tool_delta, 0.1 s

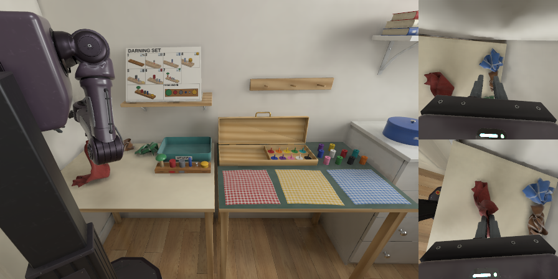R -595 465 839, -31 95 4, -32 -14 94, 5. L -802 423 926, 2 87 50, 2 -50 87, 22. Base. Camera 1482, -1 48 88, 100 2 0

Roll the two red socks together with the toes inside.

R502503502500500490495 L500500500 B500500500
